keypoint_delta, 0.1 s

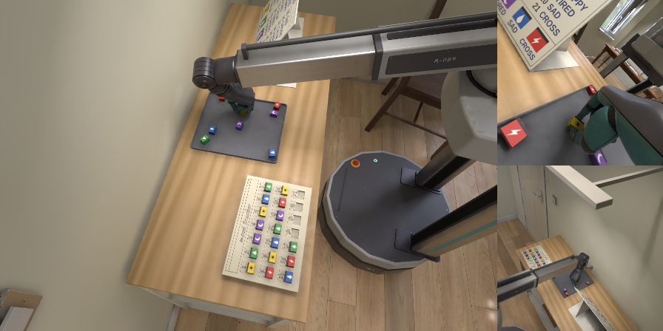R -11 830 695, 0 100 0, 97 0 23, 1, tips 15 33 121, 16 63 122, 7 34 83, -8 31 75, -17 31 67. Base. Camera 855, 1 87 49, 100 -1 0

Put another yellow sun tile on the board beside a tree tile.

R500491500504501501495501499t501515495i502486496m500498497r500499497l501499496
